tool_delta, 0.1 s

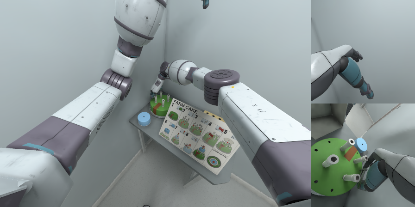R -10 595 695, -19 93 31, -61 14 -78, 32, tips 22 22 153, 21 95 155, 8 55 79. L 207 -30 589, 60 74 30, -32 57 -76, 119, tips 22 14 152, 30 -130 154, 6 -130 154. Base. Camera 689, 0 71 70, 100 0 0

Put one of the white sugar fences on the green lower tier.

R501501504500500500485t500511499i501489499m500501499 L500500500t500500500i500500500m500500500 B500500500
